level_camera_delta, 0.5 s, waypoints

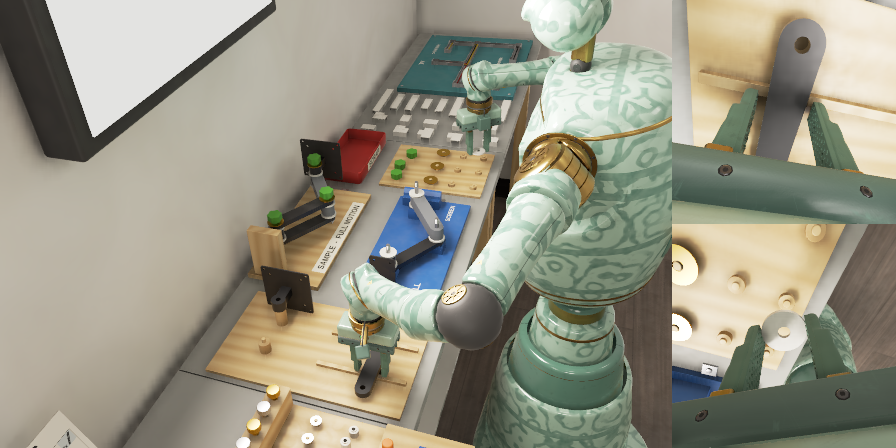R 319 936 1586, 2 100 -2, 98 -1 22, 37. L -13 997 874, 0 100 0, -93 0 36, 46. Base. Camera 1018, -5 59 81, 100 8 0

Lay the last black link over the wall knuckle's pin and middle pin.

R450474389494500498463 L500500500500500500475 B500500500
